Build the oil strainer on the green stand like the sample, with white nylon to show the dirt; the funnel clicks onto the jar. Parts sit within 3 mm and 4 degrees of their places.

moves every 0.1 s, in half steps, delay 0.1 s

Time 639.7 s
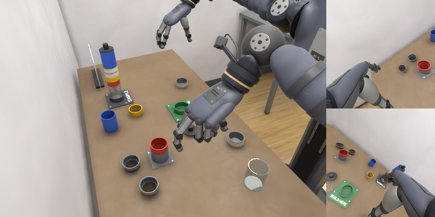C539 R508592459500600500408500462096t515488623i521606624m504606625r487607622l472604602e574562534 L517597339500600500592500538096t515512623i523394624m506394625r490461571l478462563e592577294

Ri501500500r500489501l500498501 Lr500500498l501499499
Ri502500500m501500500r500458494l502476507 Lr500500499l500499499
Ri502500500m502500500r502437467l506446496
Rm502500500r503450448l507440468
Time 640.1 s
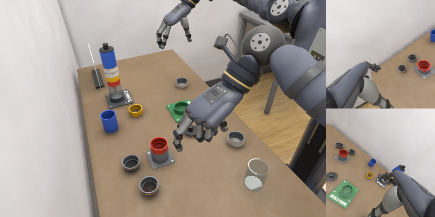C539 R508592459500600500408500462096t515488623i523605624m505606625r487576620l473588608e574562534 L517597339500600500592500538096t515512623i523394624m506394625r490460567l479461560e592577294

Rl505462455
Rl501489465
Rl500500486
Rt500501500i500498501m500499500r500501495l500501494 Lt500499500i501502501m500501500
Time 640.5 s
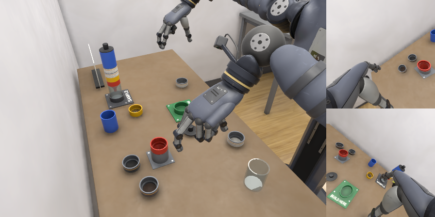C539 R508592459500600500408500462096t515488623i523606624m506606625r490539571l478538564e574562534 L517597339500600500592500538096t515512623i523394624m506394625r490460566l479461560e592577294

R498490502t500509501i500488501m500491500 L502496500500506500500t500491501i501512501m500509500
R494474508t500511501i500486501m500488500 L506492500500512500500t500488501i500514501m500512500
R482466524t500513501i501489500m500488500 L516498502500522500500t500486501i500511500m500512500
R463468545t500508501i501500500m500497500r500500499 L532512507500530500500t500493501i499500500m500503500l500500499
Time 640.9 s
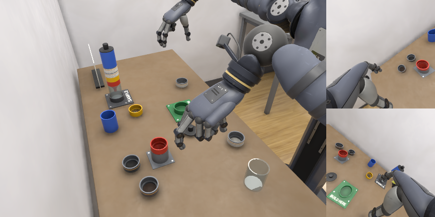C539 R506588460500600500408500462082t515497624i523592626m506596625r490540566l478539560e573564533 L518596339500600500595500532081t515502624i524408626m506404625r490460566l479461560e594577292

R459478547t501528499i499489500m500487499r500500497l501501498 L552530511500534500500t501475500i499510501m500512500r500500497l500500498
R469490535t500506500i500497500m500497500r500500499l500500499 L566544513500536500500t500499500i500502500m500503500r499500500l500499500
R484496520t501522498i499487500m500488499r500500499l500500498 L574556513502536500500t501483499i500511500m500511499r500500499l500500499
R494498508t499487500i501505500m500503501r500500502l500500501 L580564513502534500500t499510499i501496499m500497500r500500501l500500501
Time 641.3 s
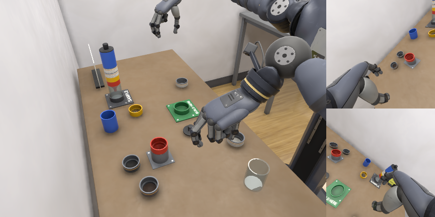C539 R499585469501600500408500462057t515515625i523586626m506587625r490540565l479539559e574563534 L530604342500600500600500506060t515488625i523413626m506412625r490460565l479461559e606584284

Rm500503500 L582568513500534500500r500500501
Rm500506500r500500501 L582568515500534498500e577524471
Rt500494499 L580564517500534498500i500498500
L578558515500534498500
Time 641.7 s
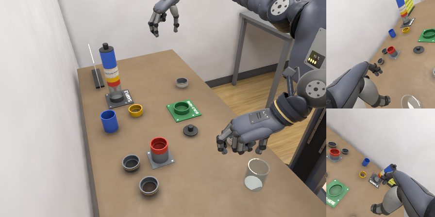C539 R499584470500600500408500462070t514505625i524590626m506590625r490540566l479539559e574562534 L548619345500600500598500480069t514495624i524410625m506410625r490460566l479461560e623591278

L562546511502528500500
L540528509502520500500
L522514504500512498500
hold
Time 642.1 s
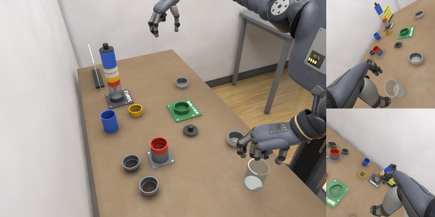C539 R499584470500600500408500462072t515504624i524590626m506590625r490540566l479539560e574562534 L559627347500600500593501462070t514496624i524410626m506410625r490460566l479461560e632592276

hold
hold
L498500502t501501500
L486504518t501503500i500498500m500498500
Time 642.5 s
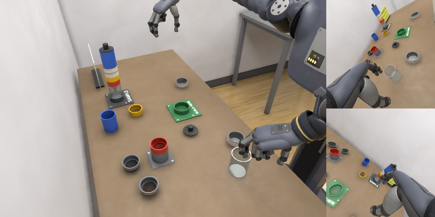C539 R499584470500600500408500462072t515504624i524590626m506590625r490540566l479539560e574562534 L560627347500600500592500460070t514496624i524410626m506410625r490460566l479461560e633592276

L471508533
L463516547t500502500
L461526549
L475544532
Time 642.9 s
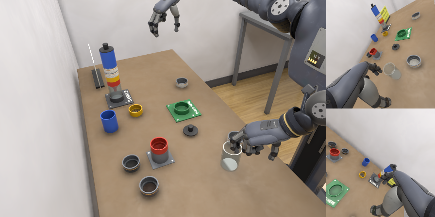C539 R499584470500600500408500462072t515504624i524590626m506590625r490540566l479539560e574562534 L555629354501600500592499460075t515498624i524408626m506408625r490460566l479461560e623596279

L492558512
L502554500
L506550498
L506548498m501498503
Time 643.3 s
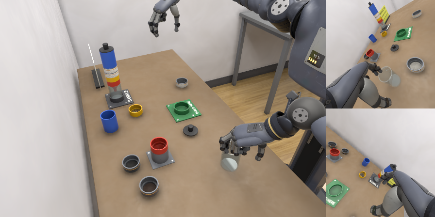C539 R499584470500600500408500462072t515504624i524590626m506590625r490540566l479539560e574562534 L551637358496600501592504461075t515498624i524408626m506409622r490460566l479461560e621603283

Lm501497505
Lm501496507
L508540496
L508538496m502495508
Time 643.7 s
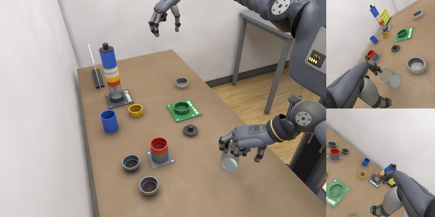C539 R499584470500600500408500462072t515504624i524590626m506590625r490540566l479539560e574562534 L551638359493600501592507461074t515499624i524408626m505410621r490460566l479461560e622603283

L506522496e486492502
L506504498m502495507
L504488500m502498505
L502472502m502502503
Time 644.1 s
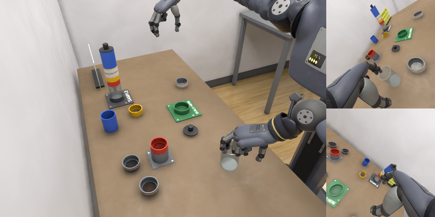C539 R499584470500600500408500462072t515504624i524590626m506590625r490540566l479539560e574562534 L551636358495600501592505461078t515499624i524408626m506403627r490460566l479461560e621601282

L498464508m501504500
L492464514m499504497
L484476520m499503496
L478488526m499501497
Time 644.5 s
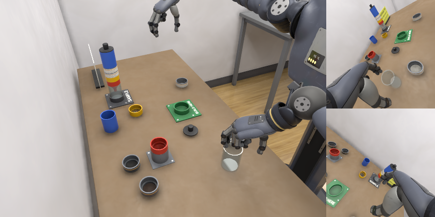C539 R499584470500600500408500462072t515504624i524590626m506590625r490540566l479539560e574562534 L551630360500600500592500461076t515499624i524408626m507407628r490460566l479461560e616598283

L478500526
L482506522
L492506512
hold
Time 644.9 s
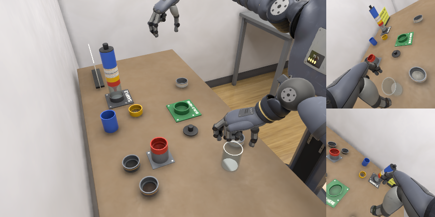C539 R499584470500600500408500462072t515504624i524590626m506590625r490540566l479539560e574562534 L546629366501600500592499461075t515499624i524408626m506408625r490460566l479461560e608599288

hold
hold
L502516500t500498500i500502500m500502500
L504532500t500491501i500503500m500504500r500500499l500500499
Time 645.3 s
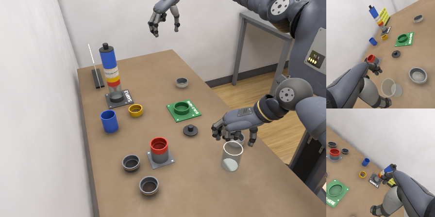C539 R499584470500600500408500462072t515504624i524590626m506590625r490540566l479539560e574562534 L546629365500600500592500461075t515499624i524408626m506408625r490460566l479461560e608600288

L504548498t500498500i500502500m500502500r501500500l501500500
L502554498t500490500i500504500m500505500r500500499l501500499
L502546498t500503500i500499500m500499500r500500501l500500501
L500530500i500499500m500499500
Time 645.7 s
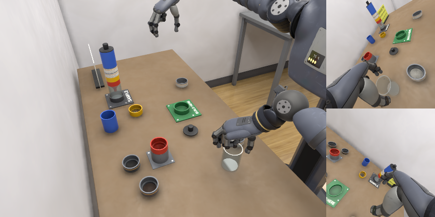C539 R499584470500600500408500462072t515504624i524590626m506590625r490540566l479539560e574562534 L547640365501600500592499460063t515491625i524412626m506412625r490460566l479461559e612605288

L500514500
hold
hold
hold
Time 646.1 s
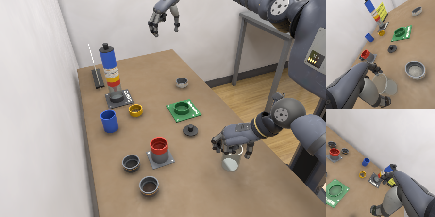C539 R499584470500600500408500462072t515504624i524590626m506590625r490540566l479539560e574562534 L547643365501600500592500461070t515496625i524410626m506411625r490460567l478461560e613606288

Lt500497500i500504500m500505500
hold
Li500504500m500505500
Lt500498500i500504500m500505500
Lt500497500i500504500m500505500
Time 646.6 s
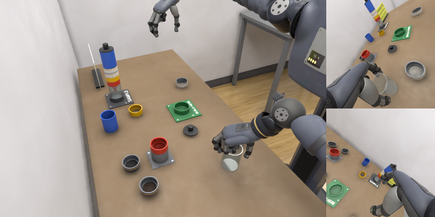C539 R499584470500600500408500462072t515504624i524590626m506590625r490540566l479539560e574562534 L547643365500600500592500461063t515493625i524415626m506416625r490460567l478461560e613606288

Li500504500m500505500
Lt500498500i500505500m500505500
Lt500497500i500505500m500505500
Li500505500m500501500
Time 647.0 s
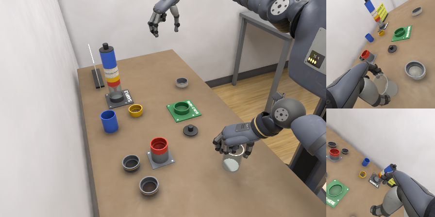C539 R499584470500600500408500462072t515504624i524590626m506590625r490540566l479539560e574562534 L547643365500600500592500461055t515491625i524420626m506422626r490460567l478461560e613606288

Lt500502500i500505500
Lt500498499i500502499m500503499r500500499l501500499
Lt500488499i499505499m500507498r500500497l501500498
Lt501479498i499507499m500509498l501500497
Lt501479498i499509499m500509498r500500497
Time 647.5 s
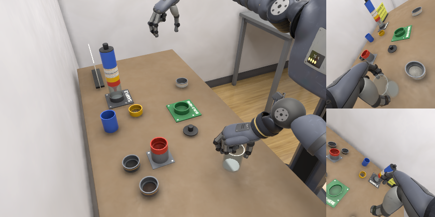C539 R499584470500600500408500462072t515504624i524590626m506590625r490540566l479539560e574562534 L547643365500600500592500461052t515491624i524423625m506424625r490460565l479461559e613606288

L498486504500504500500t501478497i499511498m500512497r500500497l501500497
L494464512500512500500i499512498r500500497e478476500
L483450534500520500500r500500497l500500498e456470511
L469446563500526500500r500500497l500500498e429474533
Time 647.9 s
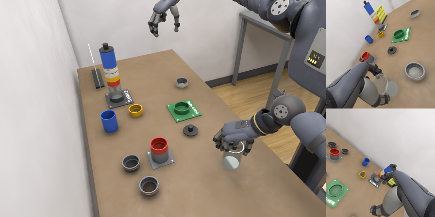C539 R499584470500600500408500462072t515504624i524590626m506590625r490540566l479539560e574562534 L546638367500600500589500455050t515490624i524424625m506424625r490460561l479461555e607602289

L458454587500526500500e413480554
L452466595500522500500r500499497l500499498
L452478599500520500500
L454486599502520502500
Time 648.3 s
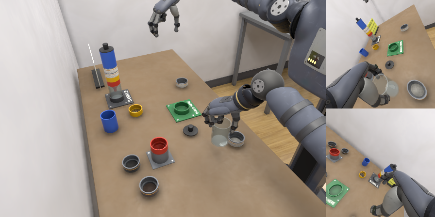C539 R498585470500600500408500462072t515504624i524590626m506590625r490540566l479539560e574563534 L536629387501600500579499439050t515490624i524424625m506424625r491460558l479460553e589598304

L454492599502520502500r499499499l500499499
L452498599500518500500
L450500599500518500500
L452504599502518502500t502478497r500499499l500499499e454472587
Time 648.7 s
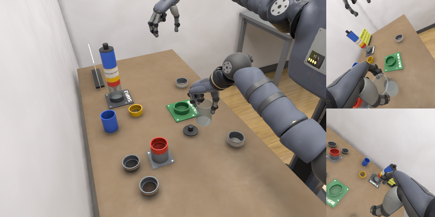C539 R499584470500600500408500462072t515504624i524590626m506590625r490540566l479539560e574563534 L526628409501600499569499428050t515490624i524424625m506424625r490459557l478459552e576596324

L454510599502518502500e456448583
L454514597500518502500e462440589
L459514581500518502500e474458586
L469512557502514502500e487482566
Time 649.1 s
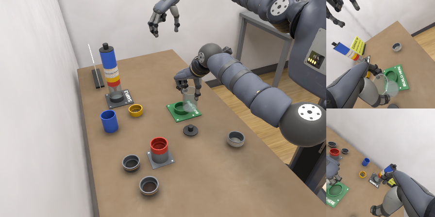C539 R499584470500600500408500462072t515504624i524590626m506590625r490540566l479539560e574562534 L516630431501600499558499418050t516490624i524424625m506424625r490458556l478458551e568586344

L481508532502508502500
hold
L500500500
hold
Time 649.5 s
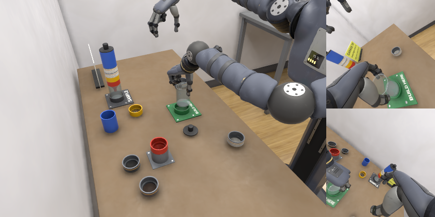C539 R499585470500600500408500462072t515504624i524590626m506590625r490540566l479539560e574563534 L512631437500600499553499415050t516490624i524424625m506424625r490458556l478458551e567585350

L500500500
L498506500
L494520502
L494530504
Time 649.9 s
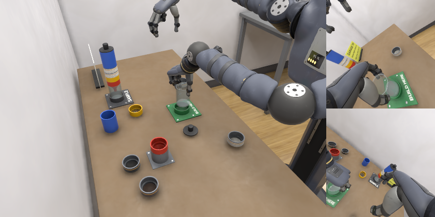C539 R499584470500600500408500462072t515504624i524590626m506590625r490540566l479539560e574563534 L512633438500600500553500415050t516490624i524424625m506424625r490458556l478458551e568586350

L498532502
L500530500
L500528500
L502520500
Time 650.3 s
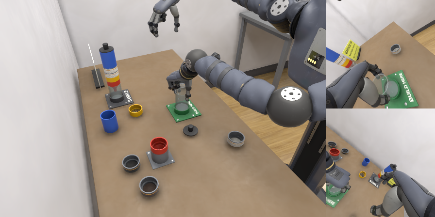C539 R499584470500600500408500462072t515504624i524590626m506590625r490540566l479539560e574563534 L511639438500600500553500416050t516490624i524424625m506424625r490458556l478458551e568589351

hold
L500502498
hold
hold
Lt500489499i499505499m500506499
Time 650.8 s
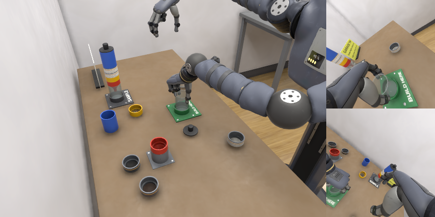C539 R499584470500600500408500462072t515504624i524590626m506590625r490540566l479539560e574563534 L511641438500600500553500416050t516490624i524424625m506424625r490458556l478458551e568591352

R500500500500498500500 L500502500500498500500t501500500i500501500m500501500
R500500500500496500500 L500502500500496500500t500501500i500498500m500499500
R500500498500496500500 L502502498500496500500t500502500i500497500m500497500
Lt500503500i500496500m500496500
R502500500500498500500 L500496500500498500500t500507500i500490500m500489500r500501502l500501501
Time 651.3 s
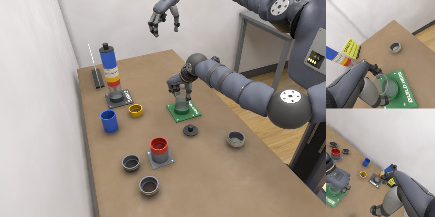C539 R499584470500600500408500460072t515504624i524590626m506590625r490540566l479539560e574563534 L512642438500600500555500417056t516492624i524421625m506421625r490458556l478458551e568591351

L500474500t500505500i500490500m500488500r500503503l500500503
R502498498500498500500 L500446500t500502500m500492500r500501506l500501503
R498496488500492500500 L500420500l501502506e488442496
R496500474500486500500 L504406496t499499500r500500503e488422488
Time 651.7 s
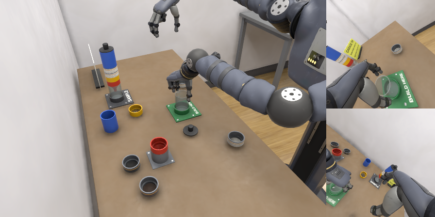C539 R499584469500600500409500458072t515504624i524590626m506590625r490540566l479539560e572565533 L511634438500600500556500417071t516497624i524411625m507410625r490460561l478459554e567584350

R495520446500480500500e429594463 L518416478500490498500r500500502l500500503e497434464
R492538418500478500500e417598444 L539440459500480498500r500500502l500500502e505454440
R492546400500480500500 L559468437500480500500r500500502e512472416
R492550398502482500500 L571492423500482500500r500500502e520486406
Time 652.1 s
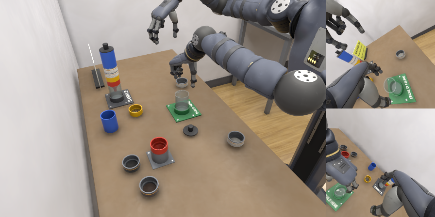C539 R497590456500600499417500445072t515504624i524590626m506590625r490540566l479539560e556584523 L517618432500600500564500423071t515497624i524411625m507410625r490460564l478460559e568573338

R494552402502484500500 L577510421500484500500r500500502e528512406
R494554406500486500500 L577522423500486498500
R492556406498488502500 L573532425500488498500
R492558406498488502500 L571542427500488498500
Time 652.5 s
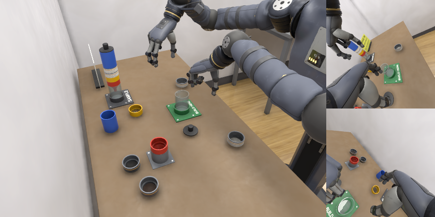C539 R495600436501600500423501436072t515504624i524590626m506590625r490540566l479539560e547592512 L532619417499600500572501430071t515497624i524411625m507410625r490460566l478461559e572575322

R492554404500488500500 L569548429500488498500
R492552404500488500500 L567554431498488498500
R492554404500488502500 L563562435498488498500e549534441
R492554406500486502500 L557566443500490500500e551538449
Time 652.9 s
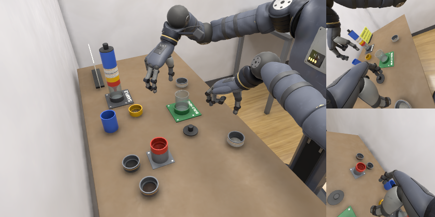C539 R493613415501600500429501429072t515504624i524590626m506590625r490540566l479539560e540601496 L547629401500600500578500438071t515497624i524411625m507410625r490460566l478461559e583582306

R492550404498486500500 L541554461500492500500
R492548402498486500500 L526538476500494498500
R490546402500486502500 L512522488
R490540408500486502500 L502508496498500500500
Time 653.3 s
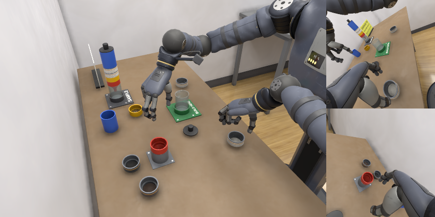C539 R491626390501600500439501421072t515504624i524590626m506590625r490540566l479539560e534609474 L557642391500600501582500443071t515497624i524411625m507410625r490460566l478461559e592590296

R493528426498488500500 L500500500
R497516450498492500500
R498506478
hold
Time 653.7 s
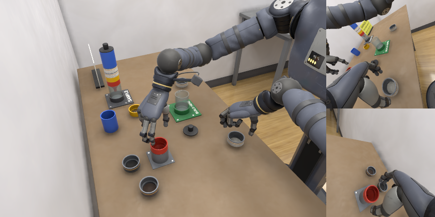C539 R489631376501600500445501416072t515504624i524590626m506590625r490540566l479539560e533610464 L557642390500600500582500443071t515497624i524411625m507410625r490460566l478461559e592590297

R500500502
hold
R500502500500498500500
R498514500
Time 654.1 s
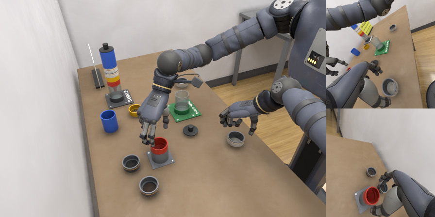C539 R489631376500600500445500416072t515504624i524590626m506590625r490540566l479539560e533610465 L557642391500600500582500443071t515497624i524411625m507410625r490460566l478461559e592590297

R496530502
R498544502
R500550502
R500542500
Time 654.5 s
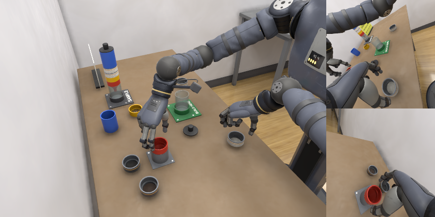C539 R489637376500600500446500416072t515504624i524590626m506590625r490540566l479539560e535612465 L557642391500600500582500443071t515497624i524411625m507410625r490460566l478461559e592590297

R500528500
R502514500
hold
hold
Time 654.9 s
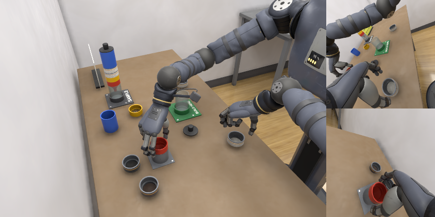C539 R489644376500600500446500416072t515504624i524590626m506590625r490540566l479539560e536615466 L557642391500600500582500443071t515497624i524411625m507410625r490460566l478461559e592590297

hold
Rt500505500i500498499m500496500
Rt500506500i500497499m500495500
Rt500506500i500496500m500495500
Rt500505500i500494500m500495500
Rt500505500i500494500m500495500
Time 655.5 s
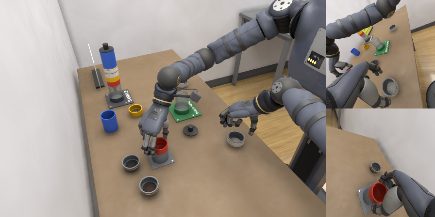C539 R489644376500600500446500416063t515509624i524587625m506585625r490540566l479539560e536615466 L557642391500600500582500443071t515497624i524411625m507410625r490460566l478461559e592590297

Rt500504500i500495500m500495500
Rt500504500i500495500m500495500
Rt501500500i500499500m501500500
Rt502522497i499490499m500491498r500500499l500500499
Rt504544487i498480496m500481494r500500497l500500497
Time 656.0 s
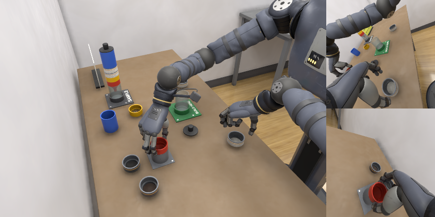C539 R489644376500600500446500416054t515512624i524581625m506580625r490540566l479539559e536615466 L557642391500600500582500443071t515497624i524411625m507410625r490460566l478461559e592590297

R500496500t506556476i497471493m499473490l501500497
R500474500m499473490r500500497
R500450500t506555474i497468491m499470489r500500497l501501498
R502432508500498500500l501500498
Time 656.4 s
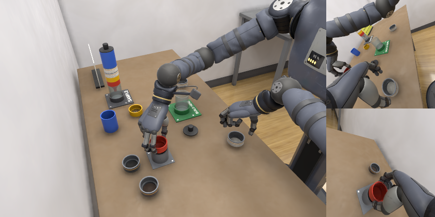C539 R489640376500600500446500416049t515516624i524580625m505580625r490540563l479539556e536614466 L557642391500600500582500443071t515497624i524411625m507410625r490460566l478461559e592590297

R508424522500494500500r500500497l500500498
R519430550500492500500r500500497l500500498
R529446581500490500500
R534460597500490500500r500501498l500501498
